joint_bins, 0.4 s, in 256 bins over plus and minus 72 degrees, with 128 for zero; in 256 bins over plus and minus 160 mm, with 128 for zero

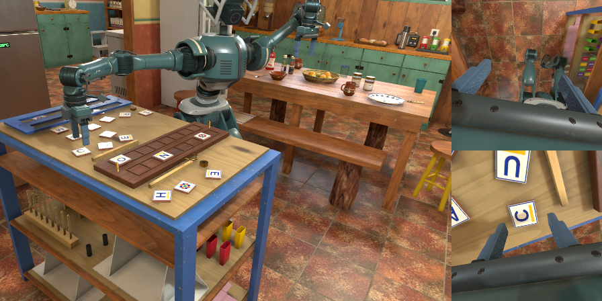R joints 82 98 -79 46 -90 92 36, 203 -785 73, 1 0 -100, 100 5 1, 66. L joints 153 49 -119 107 -47 100 -128, 348 228 310, 0 0 -100, 0 -100 0, 110. Torso joints 337. Base. Camera 1274 -1145 557, -64 63 -43, 67 74 7

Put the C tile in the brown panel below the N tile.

126 129 122 128 134 123 128 154 128 128 128 128 128 128 128 255 128 128 128 128
